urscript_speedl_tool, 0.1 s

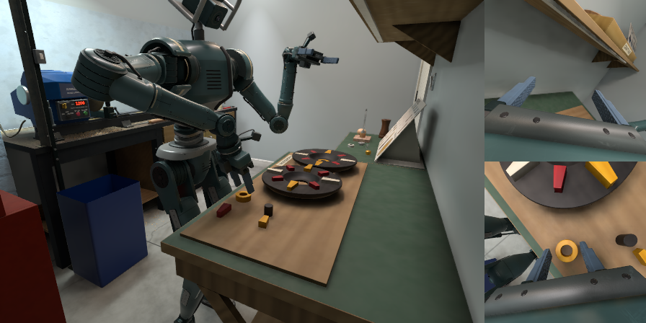R 7 323 768, 29 93 21, 59 0 -81, 55. L 295 -61 1067, 40 7 -91, -89 -22 -41, 110. Base. Camera 1228, 0 31 95, 100 -1 0

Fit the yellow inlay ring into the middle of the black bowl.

speedl(in_tool([-0.015, 0.003, 0.041, 0.00, 0.00, 0.00]), a=5) # right
rq_move(128) # right
speedl(in_tool([0.000, 0.000, 0.000, 0.00, 0.00, 0.00]), a=5) # left
rq_move(0) # left
set_base([0.000, 0.000, 0.00])
